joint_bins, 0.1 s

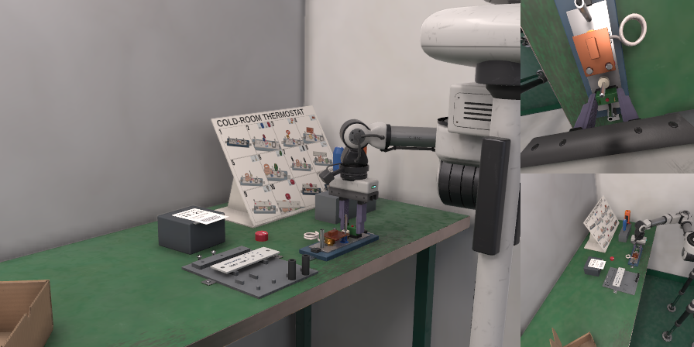R joints 82 91 -86 128 -86 92 -47, 598 -113 838, -1 1 -100, 100 6 0, 35. Torso joints 552. Base. Camera -295 1022 1284, 71 -67 -21, -68 -73 -1

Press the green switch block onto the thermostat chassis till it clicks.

128 128 128 128 128 128 128 2 128 128 128 128
